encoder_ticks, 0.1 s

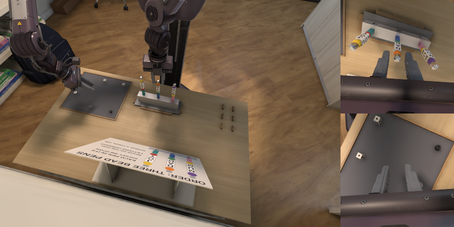R joints 80 66 -111 90 -64 26 173, 381 -311 153, -25 43 -87, 86 50 0, 28. L joints 130 -5 -137 121 -30 14 -143, 337 14 247, 0 0 -100, -19 98 0, 28. Torso joints 737. Base. Camera 799 142 786, -50 -7 -86, -22 97 5
2961,2798,785,3071,1324,2340,4013,28,3524,1997,492,3425,1704,2203,419,28,737,0,0,2048

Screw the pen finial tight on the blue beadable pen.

2961,2799,785,3071,1324,2339,4013,28,3534,2000,500,3432,1698,2206,429,28,737,0,0,2048
